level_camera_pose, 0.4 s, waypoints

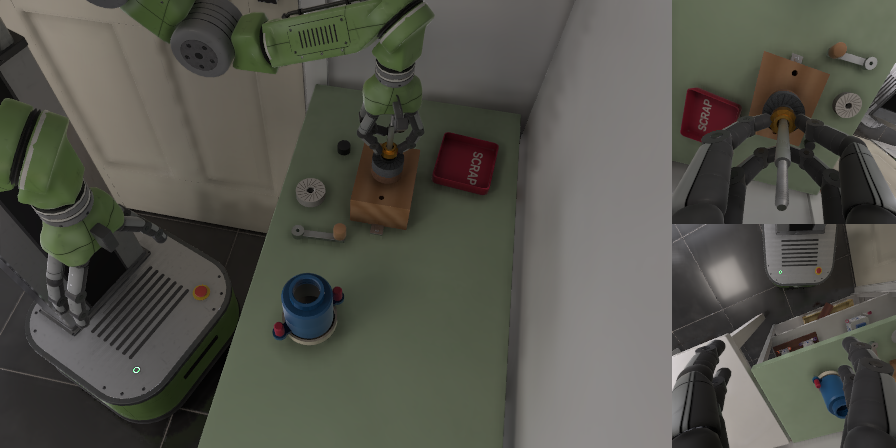R -302 682 365, 0 100 0, 53 0 85, 126, tips 18 -74 147, 18 74 147, -18 74 147, -18 -74 147. L 87 772 669, 0 100 0, -100 0 -8, 23, tips 19 18 146, 18 -21 147, -18 -4 141, -18 5 140. Base. Camera 918, 0 84 54, 100 0 0
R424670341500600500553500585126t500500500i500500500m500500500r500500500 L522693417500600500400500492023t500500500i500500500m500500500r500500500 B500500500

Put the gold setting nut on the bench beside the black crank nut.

L521692417500600500403500476008t500460475i500554460m500535472r500465473
